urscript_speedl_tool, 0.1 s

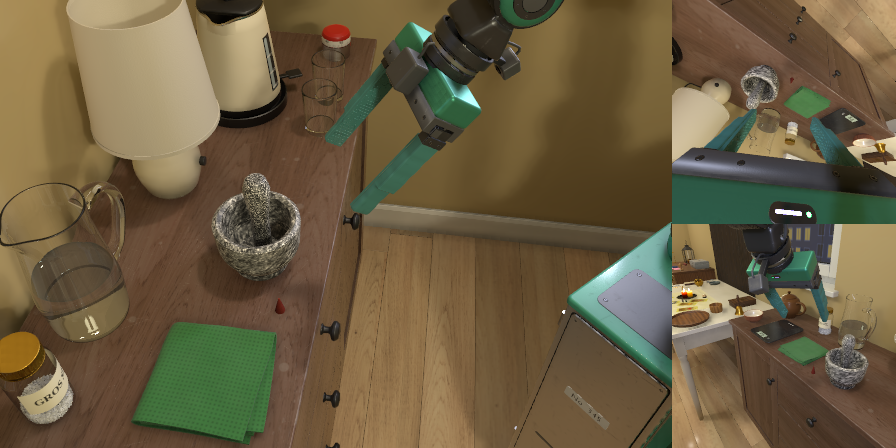R 16 503 566, -59 81 -7, 27 11 -96, 101. Camera 762, 0 73 69, 100 0 0

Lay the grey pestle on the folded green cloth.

speedl(in_tool([-0.060, -0.197, 0.114, 0.07, 0.09, 0.48]), a=5)
rq_move(64)
